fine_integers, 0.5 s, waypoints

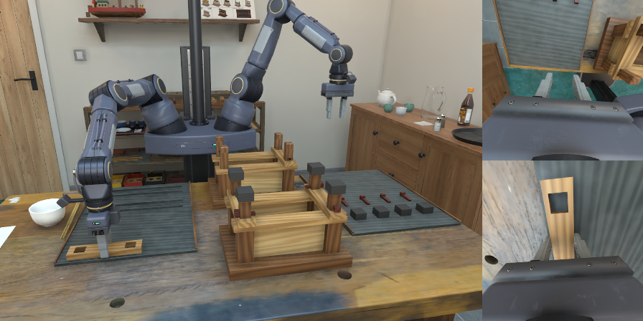R 667 -299 26, 0 0 -100, -100 -1 0, 43. L 296 503 282, 0 0 -100, 0 -100 0, 40. Base. Camera 1521 -78 562, -93 16 -34, 17 98 0
66705,-29915,2557,22265,-22126,-40,4316,29629,50343,28181,31409,60,74,3997,0,0,0

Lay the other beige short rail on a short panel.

61956,-23260,17668,23598,-20662,-160,3321,29606,50337,28195,31414,61,61,3997,-7,10,0
